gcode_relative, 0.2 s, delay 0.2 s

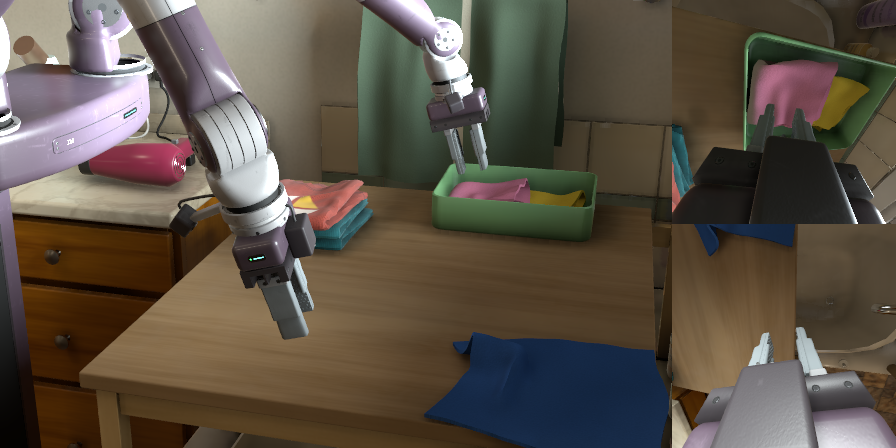R 533 -300 923, 21 23 -95, 17 -97 -20, 35. L 617 404 898, 27 5 -96, 96 0 27, 28. Base. Camera 850 -1221 1383, -26 90 -34, 96 28 -1

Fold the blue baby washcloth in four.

T2 G91 G1 X-2.5 Y-6.7 Z13.2 A0.0 B-0.6 C-1.3 S28.0
